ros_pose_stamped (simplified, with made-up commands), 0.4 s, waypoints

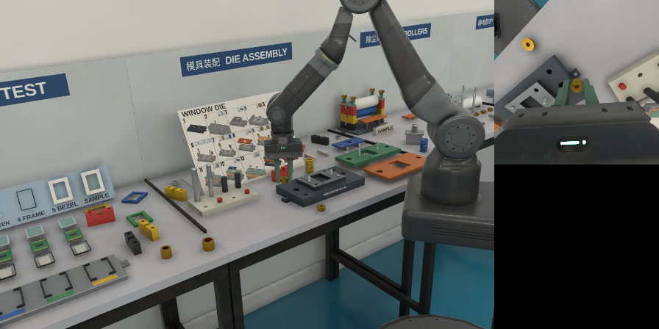R 521 28 80, 0 0 -100, 92 40 0, 25. Base. Camera 127 1200 600, 38 -86 -35, -92 -38 -7
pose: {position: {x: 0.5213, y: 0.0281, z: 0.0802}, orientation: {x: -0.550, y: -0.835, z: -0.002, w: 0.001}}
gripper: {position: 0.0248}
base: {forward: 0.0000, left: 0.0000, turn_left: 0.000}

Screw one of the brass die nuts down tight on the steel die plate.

pose: {position: {x: 0.4857, y: -0.0228, z: 0.1002}, orientation: {x: -0.402, y: -0.916, z: 0.001, w: 0.003}}
gripper: {position: 0.0004}
base: {forward: 0.0001, left: -0.0001, turn_left: 0.000}
